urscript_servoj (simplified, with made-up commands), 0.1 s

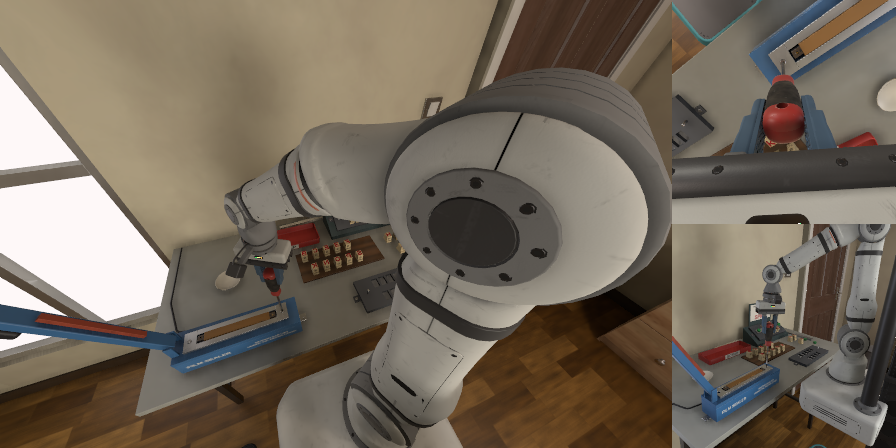R joints -29 -4 129 1 54 -124, 357 167 254, 1 2 -100, 47 88 2, 31. Torso joints 486. Base. Camera 2 123 724, 70 -24 -67, -33 -94 0
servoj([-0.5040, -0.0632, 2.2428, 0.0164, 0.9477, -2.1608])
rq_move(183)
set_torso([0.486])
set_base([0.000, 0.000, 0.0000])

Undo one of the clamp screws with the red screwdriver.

servoj([-0.5131, -0.0601, 2.2422, 0.0074, 0.9507, -2.6605])
rq_move(255)
set_base([0.000, 0.000, -0.0001])
